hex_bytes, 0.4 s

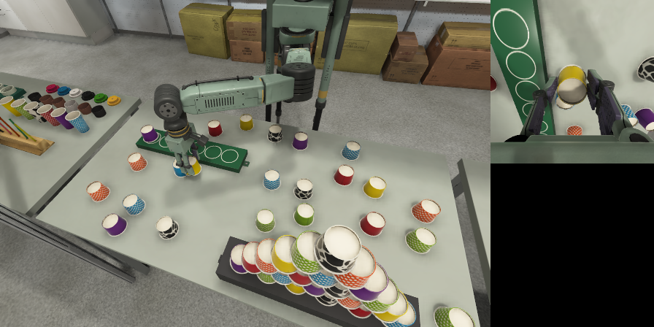R -219 602 487, 0 100 -1, -34 -1 -94, 51. Base. Camera 1517, -5 78 62, 100 7 0

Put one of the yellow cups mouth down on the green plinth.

4A14A87E8800800800941800800800
